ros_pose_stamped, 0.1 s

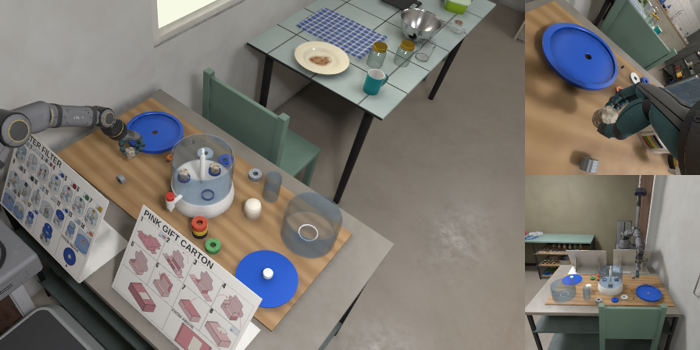R 641 83 96, -13 5 -99, 93 -34 -14, 28, tips 12 19 104, 21 59 105, 5 59 105. Base. Camera -43 -874 1317, 57 34 -75, 62 -78 11
pose: {position: {x: 0.6407, y: 0.0828, z: 0.0961}, orientation: {x: -0.818, y: -0.571, z: 0.038, w: 0.059}}
gripper: {position: 0.0275}
thumb: {thumb_x: 0.0124, thumb_y: 0.0185, thumb_z: 0.1042}
index: {index_x: 0.0206, index_y: 0.0586, index_z: 0.1053}
middle: {middle_x: 0.0055, middle_y: 0.0587, middle_z: 0.1048}
base: {forward: 0.0000, left: 0.0000, turn_left: 0.000}

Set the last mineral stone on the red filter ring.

pose: {position: {x: 0.6341, y: 0.0240, z: 0.1456}, orientation: {x: -0.818, y: -0.570, z: 0.040, w: 0.061}}
gripper: {position: 0.0123}
thumb: {thumb_x: 0.0144, thumb_y: 0.0344, thumb_z: 0.1002}
index: {index_x: 0.0188, index_y: 0.0496, index_z: 0.1033}
middle: {middle_x: 0.0047, middle_y: 0.0508, middle_z: 0.1028}
